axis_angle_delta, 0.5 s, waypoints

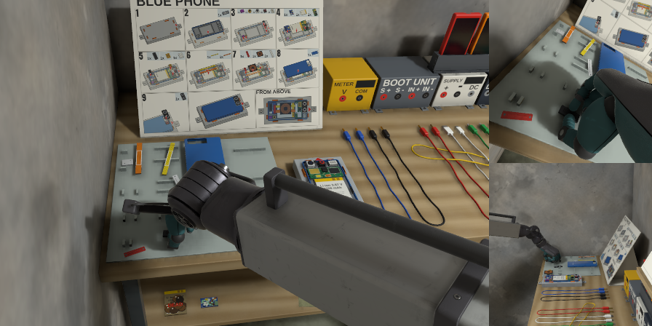R 696 -390 2, 16 11 -98, 31 -95 -6, 0, tips 18 36 104, 19 57 103, 6 34 82, -8 30 74, -17 31 66. Base. Camera 487 56 588, 15 -74 -65, -97 -25 6

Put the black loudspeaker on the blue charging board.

position: -0.4 -0.2 1.7; thumb: 0.1 0.3 -0.2; index: 0.0 -0.3 -0.2; middle: 0.0 -0.1 -0.5; ring: 0.0 -0.1 -0.6; little: 0.1 0.0 -0.4
base: 0.0 0.0 0.0
